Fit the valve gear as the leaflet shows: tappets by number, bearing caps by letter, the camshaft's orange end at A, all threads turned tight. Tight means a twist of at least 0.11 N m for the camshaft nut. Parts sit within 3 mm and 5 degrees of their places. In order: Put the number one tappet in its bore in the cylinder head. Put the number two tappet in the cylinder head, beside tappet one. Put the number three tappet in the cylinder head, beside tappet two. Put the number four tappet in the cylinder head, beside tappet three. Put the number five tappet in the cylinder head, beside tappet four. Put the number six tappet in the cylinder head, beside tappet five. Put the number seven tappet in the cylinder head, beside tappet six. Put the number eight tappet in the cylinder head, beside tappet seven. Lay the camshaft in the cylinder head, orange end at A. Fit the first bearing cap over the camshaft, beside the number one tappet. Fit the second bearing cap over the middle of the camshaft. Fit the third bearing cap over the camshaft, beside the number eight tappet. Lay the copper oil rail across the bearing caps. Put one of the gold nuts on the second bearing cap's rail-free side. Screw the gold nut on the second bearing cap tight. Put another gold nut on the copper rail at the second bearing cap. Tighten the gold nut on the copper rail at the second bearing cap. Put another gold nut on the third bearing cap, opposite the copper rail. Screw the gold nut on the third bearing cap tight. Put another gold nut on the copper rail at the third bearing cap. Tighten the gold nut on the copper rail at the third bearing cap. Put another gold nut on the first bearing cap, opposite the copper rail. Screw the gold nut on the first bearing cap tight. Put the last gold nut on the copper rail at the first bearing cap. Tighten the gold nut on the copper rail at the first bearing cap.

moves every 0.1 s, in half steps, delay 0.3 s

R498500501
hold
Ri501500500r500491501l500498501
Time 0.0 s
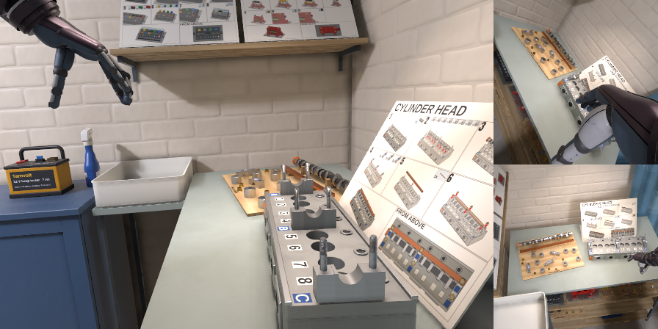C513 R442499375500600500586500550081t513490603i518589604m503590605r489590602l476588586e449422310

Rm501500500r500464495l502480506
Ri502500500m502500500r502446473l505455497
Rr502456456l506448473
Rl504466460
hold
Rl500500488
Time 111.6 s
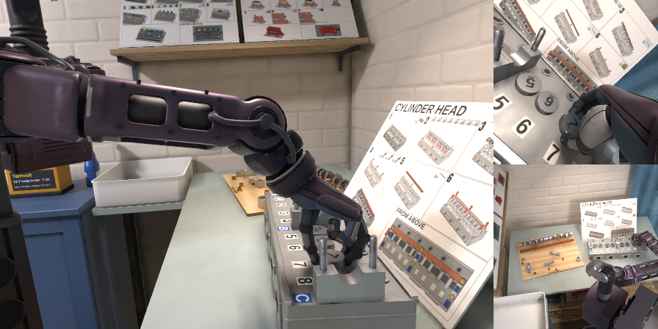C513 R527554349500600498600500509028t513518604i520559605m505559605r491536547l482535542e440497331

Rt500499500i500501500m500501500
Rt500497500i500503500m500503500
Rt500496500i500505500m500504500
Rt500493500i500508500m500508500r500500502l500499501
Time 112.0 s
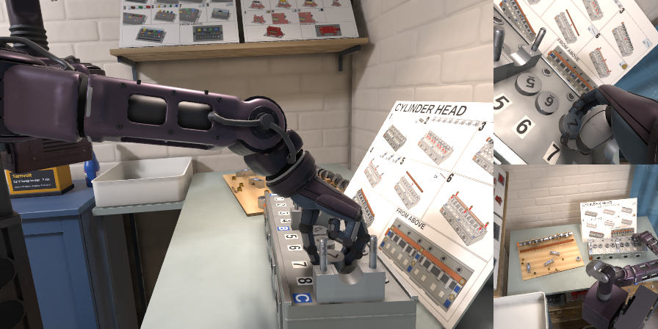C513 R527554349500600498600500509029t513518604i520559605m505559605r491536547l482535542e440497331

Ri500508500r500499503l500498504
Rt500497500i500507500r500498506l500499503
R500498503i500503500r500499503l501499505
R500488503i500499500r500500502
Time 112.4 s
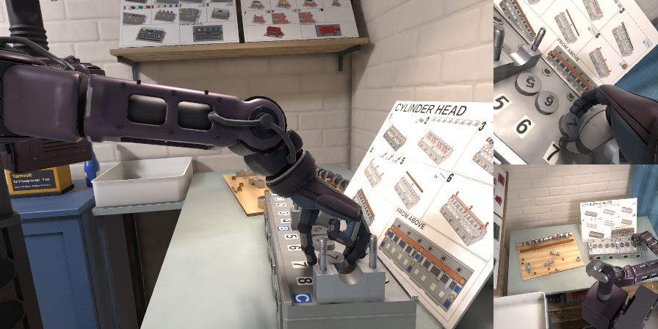C513 R527554348500600497600500509040t513512604i520565605m506565605r491536547l481535543e440497331

R500470503r500500502l501499503
R498446504
R498426507m500499500l500500502
R503416526500494500500r500500502
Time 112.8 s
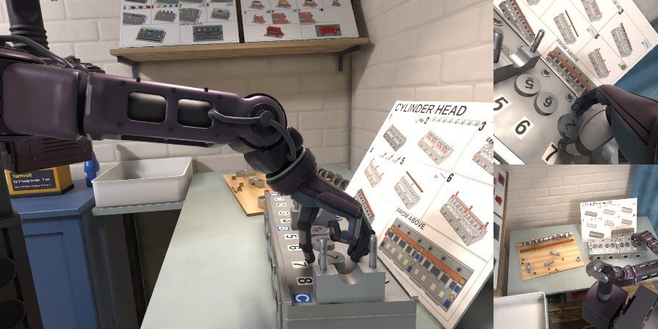C513 R528552348500600498600500509045t513511604i520569605m505568605r491534552l482533548e440496331

R507416553497486500500e524478507
R514438584494480499500e537484511
R516466605492478499500r500500501e548488515
R518488617492478499500e561496520
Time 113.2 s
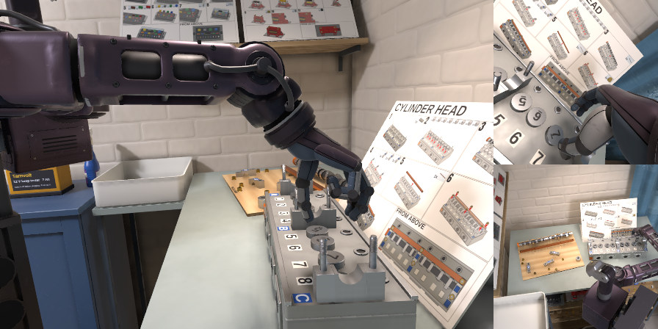C513 R528537352501600497599500512045t512511604i520568605m505568605r491534554l482533550e440491331

R517496618493476498500
R515500619495476497500
R511502620493476498500
R499504619493476498500
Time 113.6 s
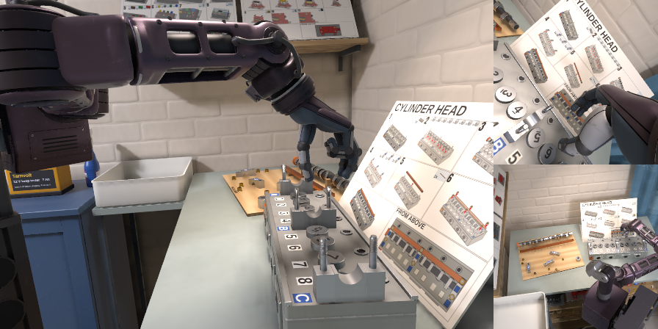C513 R531531372502600492596500527045t512511604i520568605m505567605r491534555l482533550e449489334

R488508618495476497500
R473510612495476497500
R458514609495476497500
R450516606495476497500
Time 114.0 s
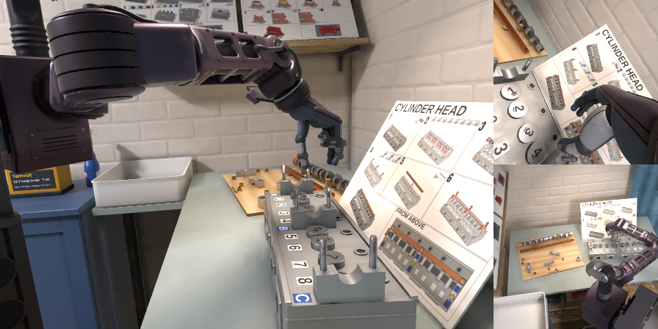C513 R533531396505599488590500543045t512511604i520568605m505567605r491534555l482533550e463489340

R447516606495476497500
R446518604495476497500
R444520605495476494500
R447524600495476494500
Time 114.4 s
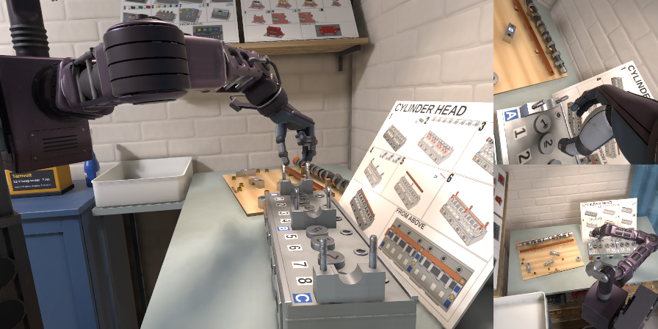C513 R524534419510598485581500558045t512511604i520568605m505567605r491534555l482533550e473490348

R451530592496478495500
R459542573497482497500
R469556554497486497500
R481558534499492498500
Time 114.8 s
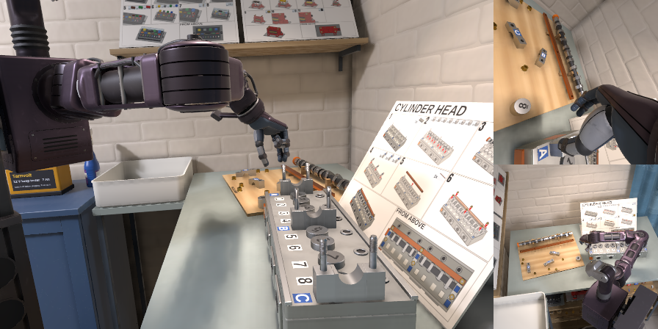C513 R514539439517597483570500571045t512511604i520568605m505567605r491534555l482533550e485494361

R488554517
R494544508
R495534504
R497520503
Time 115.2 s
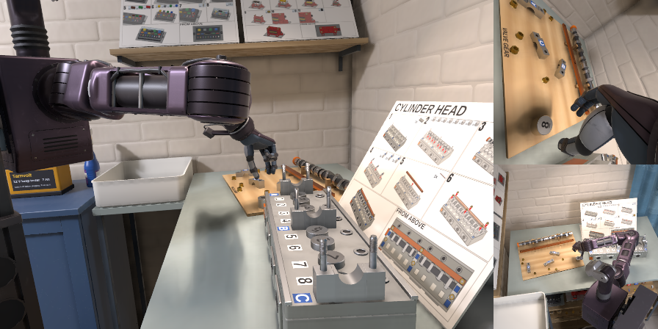C513 R509550449520597483564500577044t512511604i520568605m505567605r491534555l482533550e491499371

R498508501
hold
hold
hold
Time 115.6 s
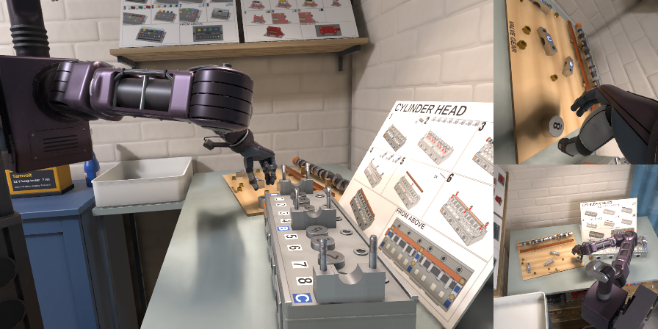C513 R508556450520597483564500577044t512511604i520568605m505567605r491534555l482533550e492502373

hold
hold
R501500502
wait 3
R496508501e501496502
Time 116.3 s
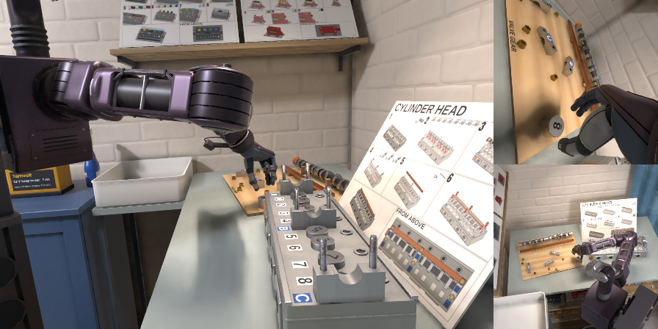C513 R508556450520597483564500577044t512511604i520568605m505567605r491534555l482533550e492502373

R496520501e503496503
R497524503e503500503
R498526501e501506504
R497526500e500510503
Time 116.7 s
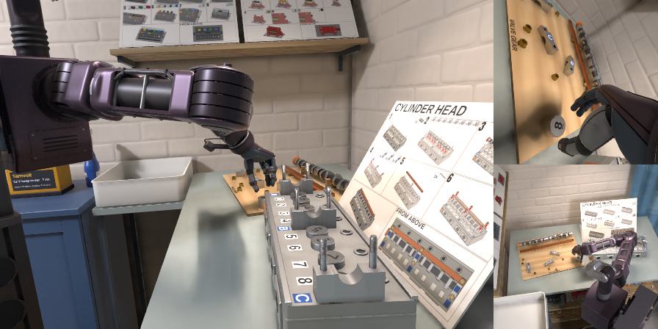C513 R508558450520597483564500577044t512511604i520568605m505567605r491534555l482533550e492501373

R497524500
R498518501
R498510501
R498504501
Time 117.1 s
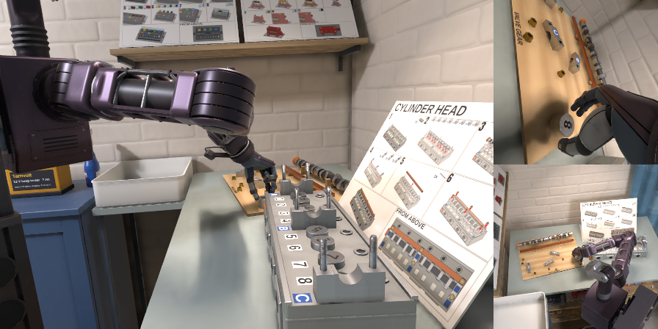C513 R508563450520597483564500577044t512511604i520568605m505567605r491534555l482533550e492502374

hold
hold
Rt500505500i500495500m500495500
hold
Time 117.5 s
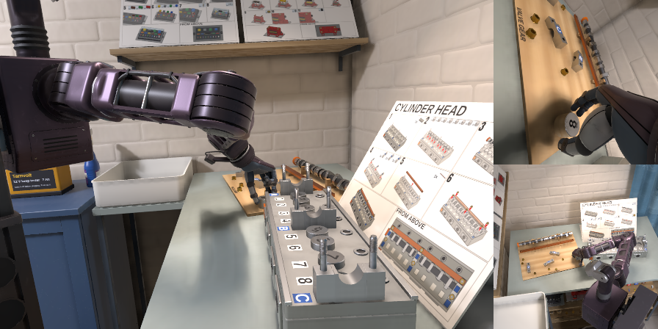C513 R508565450520597483564500577044t512511604i520568605m505567605r491534555l482533550e492503375

Rt500505500i500495500m500495500
Rt500504500i500495500m500495500
Rt500504500i500495500m500495500
Rt500504500i500495500m500497500
Rt500499500i500495500m500500499
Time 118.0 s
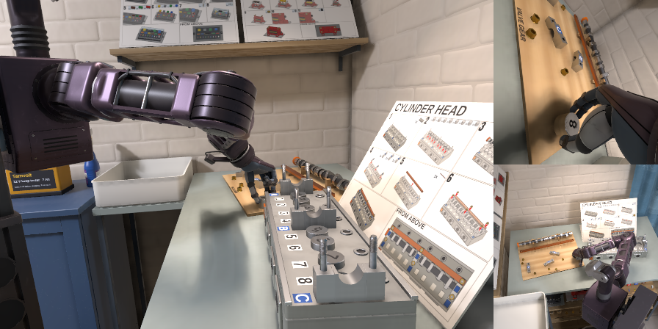C513 R508565450520597484564500577035t513515604i520563605m505562605r491534555l482533550e492503375

Rt500505499i500499500m500497499
Rt501511498i499497499m500494498r500500498l500500498
Rt501512498l501500498
R498496501i499496499r500500497
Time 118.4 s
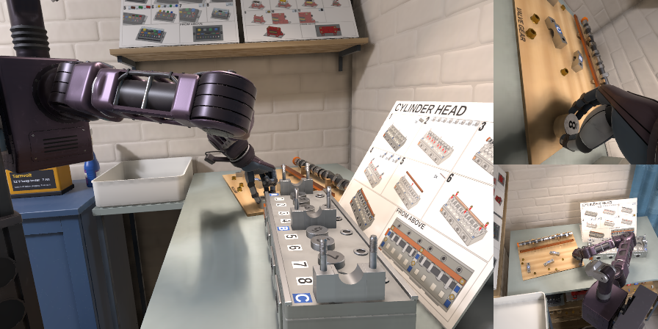C513 R508565450520597484564500577031t513516605i520559606m505560605r491534555l482533550e492503375

R498482501t501511498i499495499m499494499l501500498
R498462501r500500498
R497438500r500500498l500500498
R497420500
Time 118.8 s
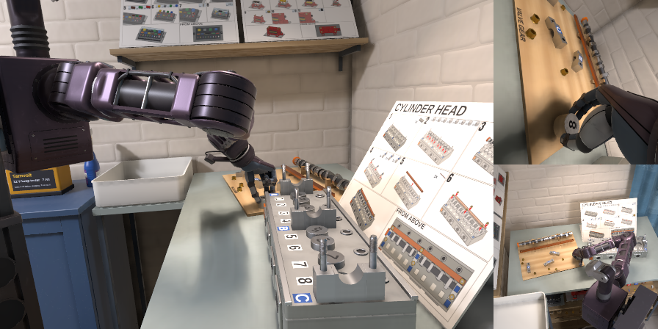C513 R508565450520597483564500577029t513517604i520559605m506559605r491534553l482533548e492503375

R499404496t500513497i500494498m500493497r500500498l500500498
R501394489t500515496m500492497r500500498
R505400465t500516496i500493498r500500498l500501498
R509418438i499494499r500501498
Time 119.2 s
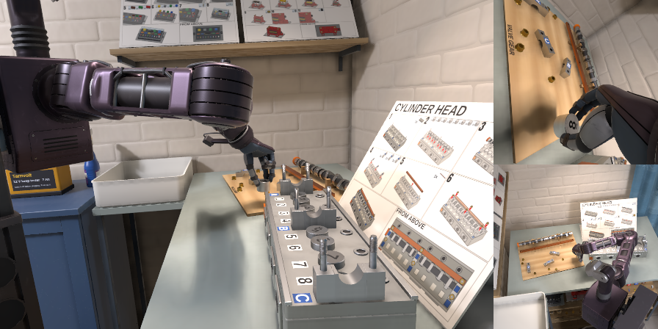C513 R508551450520597484564500577029t513517604i519559605m505559606r492534551l482533546e492500373

R513446412l500501498
R516470396t501515497
R518484390
R517490388i499493499r500501499l500501499e406490414
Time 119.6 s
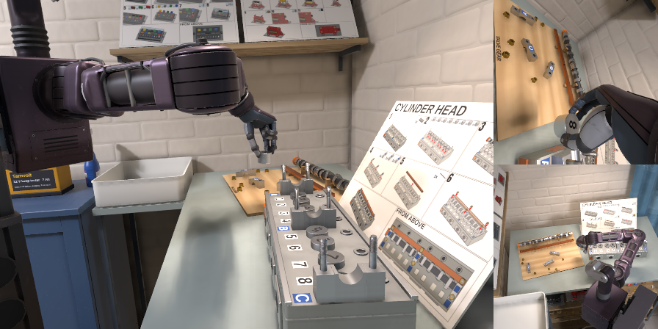C513 R510533441520597484564500577028t512518604i520559605m505559605r492534548l482534544e487494364

R518492390498500501500
R518494390
R518494390498506501500
R518492390499512498500
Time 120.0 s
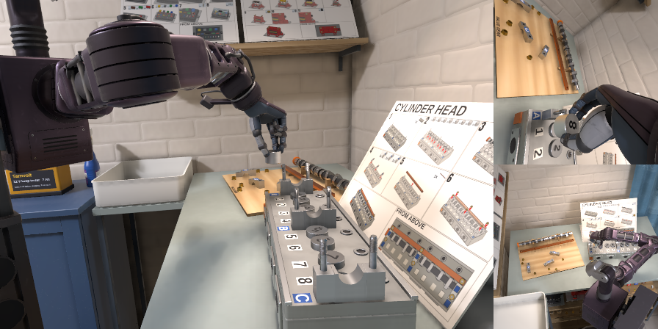C513 R514529418520597484564500577029t512518604i520559605m505559605r492535548l482535543e470490346

R519492391499520498500
R519492391500528500500e441500478
R519492391498532501500e449506482
R519492391497532500500
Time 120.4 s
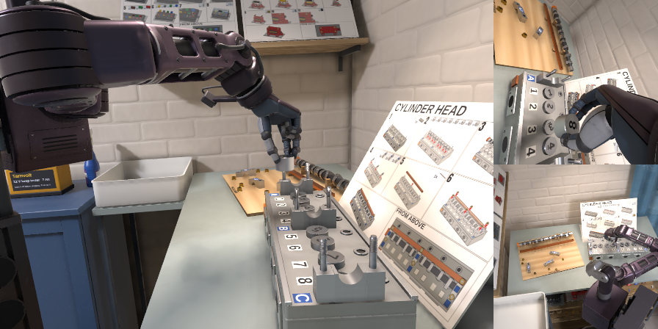C513 R518528394519597482568500573028t512518604i520559605m505559605r492535547l482535542e452489335

R519492391499532498500
R521492390500532500500
R521494390498532501500
R519502394497532500500
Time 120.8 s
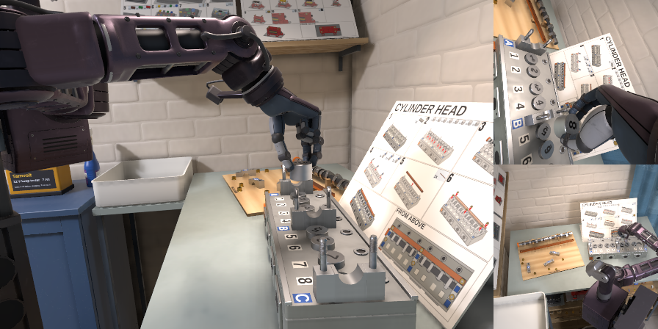C513 R522527371515597479583500556028t512518604i520559605m505559605r492535547l482535542e442489331

R518524408499530498500
R513548425499526498500e502522499
R509564454499516498500e504530499
R505570481
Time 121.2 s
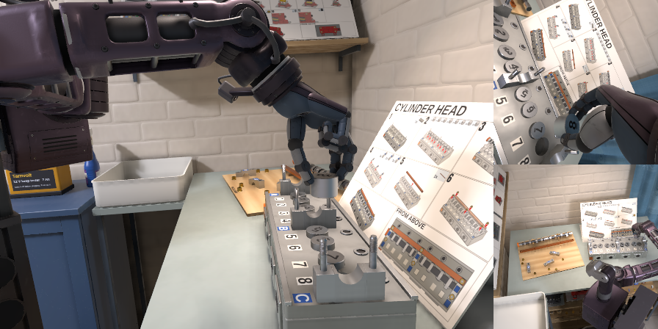C513 R526527348509597476593500536028t512518604i520559605m505559605r492535547l482535542e437488330

R502564499497502500500
R500554503
R501540504500500500500
R500530503
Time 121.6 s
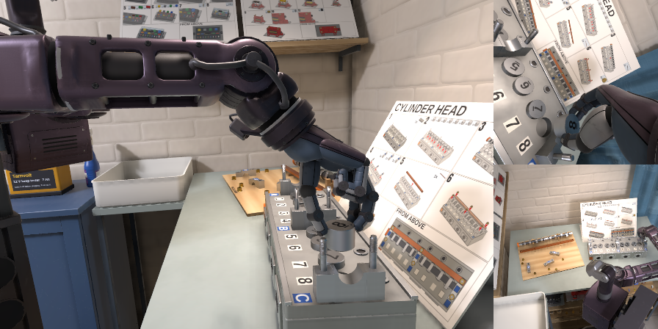C513 R527540339507597475596500527028t512518604i520559605m505559605r492535547l482535542e436493330

R498516504
R498504504
hold
Rt500515496r500501500
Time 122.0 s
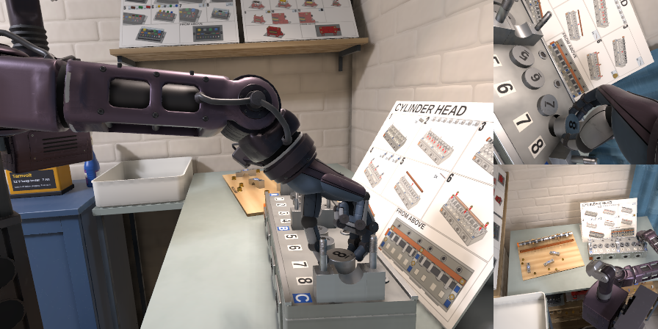C513 R527548339507597475596500527029t512518604i520559605m505559605r492535547l482535542e437495330

hold
hold
hold
R501498504
hold
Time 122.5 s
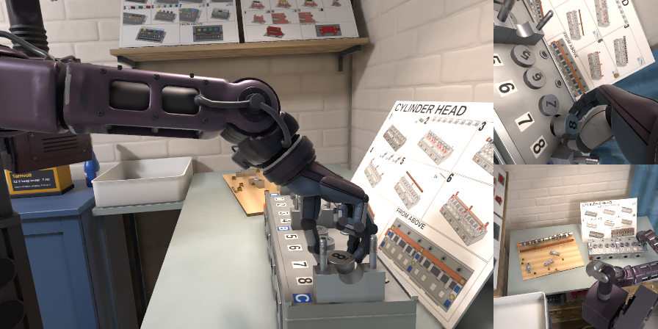C513 R527549339507597475596500527028t512518604i520559605m505559605r492536547l482535542e437496330

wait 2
R498500504
R499502506501500502500
R501504507
R501508504501500502500
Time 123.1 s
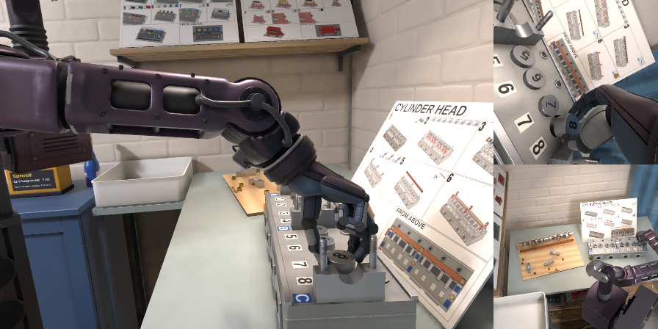C513 R527549339507597475596500527028t512518604i520558605m505559605r492536547l482535542e437496330

R500510503
R500510503
R498510504
R500512503
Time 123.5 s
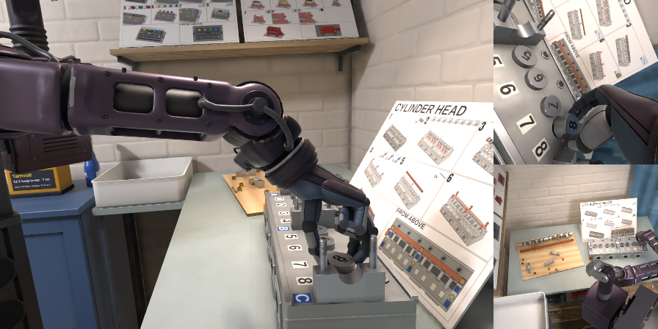C513 R528550339506597476596501527028t512518604i520558605m505559605r492536547l482535542e438496330

R501514502
R500512503
R498508504
hold
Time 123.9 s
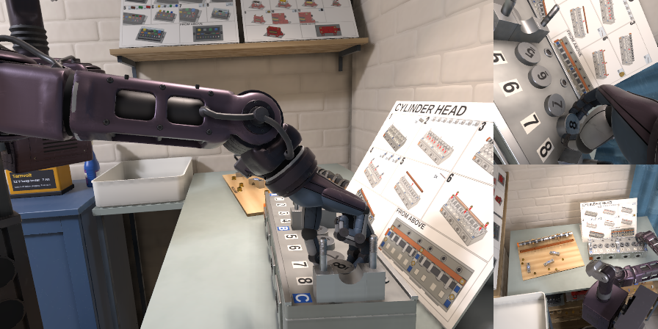C513 R528553339506597476596501527028t512518604i520559605m505559605r492536547l482535542e438497330

R500500503
hold
hold
hold
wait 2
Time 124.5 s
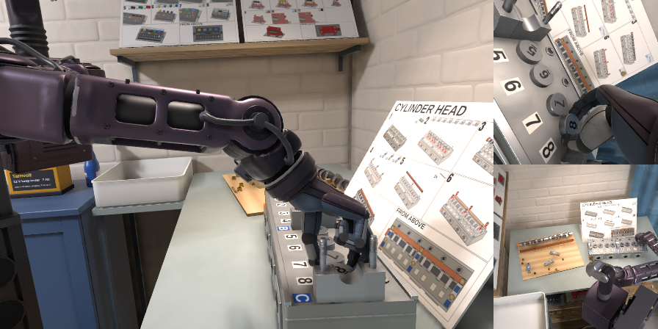C513 R528553340506597476596500527028t512518604i519558605m505559605r492536547l482535542e438497330

Rt501513498
Rt500506499i500497499m500496499
Rt500499500i500501500m500501500
Rt500498500i500503500m500503500
Rt500496500i500505500m500505500
Rt500494500i500510500m500508500r500500501l500499501
Rt501495500i500510500m500506500r500498505l500498504
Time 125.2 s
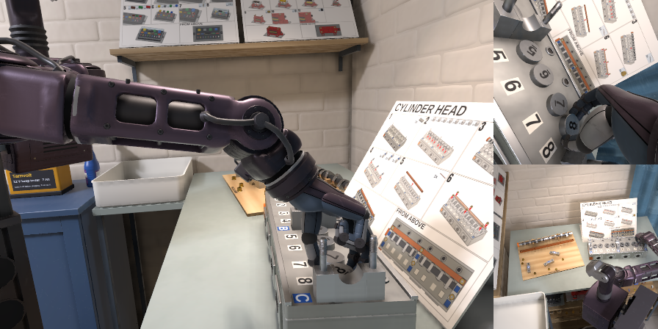C513 R528553340506597476596500527031t512516604i519559605m505560605r492536547l482535542e438497330

Rt501498500i501509500r500499503l500499503
Ri501506500r500498505l501499505
R500486503r500499504
R500468503i501502500r500499504l501499503
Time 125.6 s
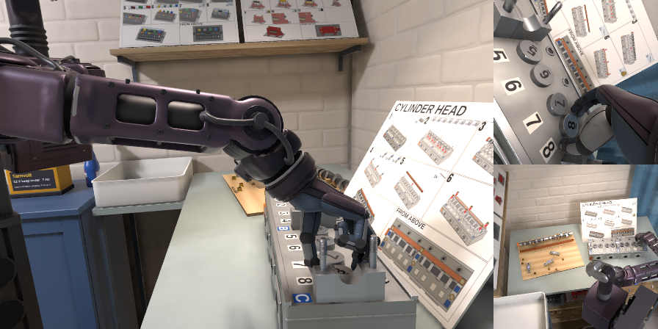C513 R527554340506597476596501527044t512511604i519568605m505567605r492535550l481534545e438497330

R500446503i500497500
R499426506i500496500l500500501
R503416526503500497500l500500501
R508416551505500493500
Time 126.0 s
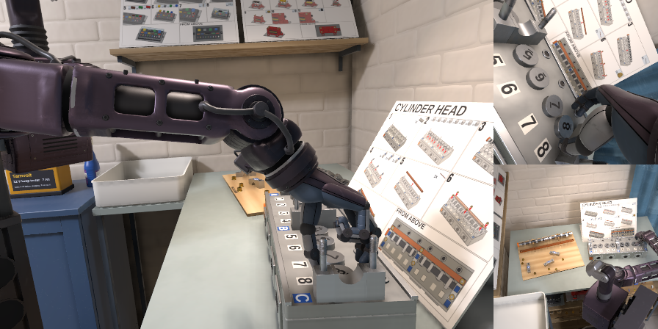C513 R528549339506597476596500527046t512511604i520572605m505568605r492534554l482533549e438496330

R515438578506500492500e519490505
R519466598508500491500e532502507
R522488612511502491500e542512510
R520500613510502490500e546516512
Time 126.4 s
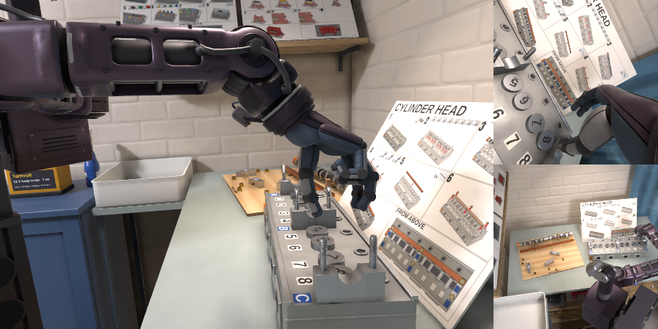C513 R529533346509597478596497527044t512511604i520568605m505568605r492534555l482533550e438490330

R520504613510500490500
R521504614510500490500
R521504614511500488500
R520504613511500488500
